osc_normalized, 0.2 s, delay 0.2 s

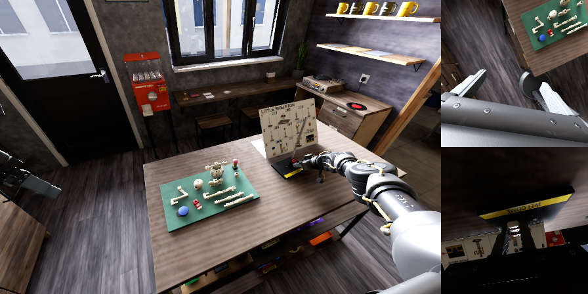R 686 -615 47, 69 14 -71, -20 98 0, 22. L 457 298 442, 23 -13 -96, -50 -86 0, 110. Base. Camera 133 -23 731, 75 -20 -63, -26 -97 0

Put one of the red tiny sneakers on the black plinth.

[0.005, 0.012, -0.016, 0.000, 0.000, 0.000, 0.99, 0.000, 0.000, 0.000, 0.000, 0.000, 0.000, -1.00, 0.000, 0.000, 0.000]
